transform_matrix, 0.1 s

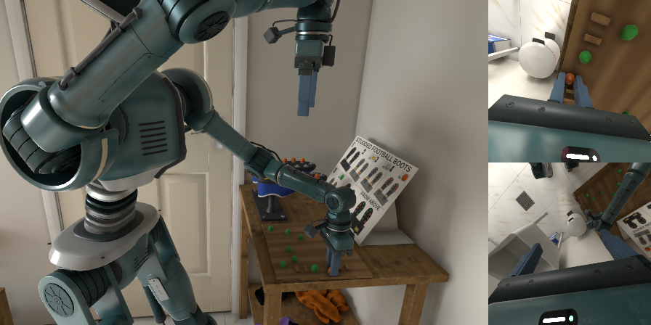R 413 52 487, 0 0 -100, 0 100 0, 110. L 507 189 23, 0 -1 -100, -41 91 -1, 18. Base. Camera 475 -613 583, -26 91 -32, 96 28 2
right matrix: -1.000 0.000 0.000 0.413 0.000 1.000 0.000 0.052 0.000 0.000 -1.000 0.487; gripper: 0.110
left matrix: -0.913 -0.409 0.005 0.507 -0.409 0.913 -0.005 0.189 -0.002 -0.007 -1.000 0.023; gripper: 0.018
base: 0.000 0.000 0.000

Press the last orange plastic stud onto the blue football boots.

left matrix: -0.912 -0.409 0.006 0.507 -0.409 0.912 -0.006 0.189 -0.003 -0.008 -1.000 0.023; gripper: 0.000
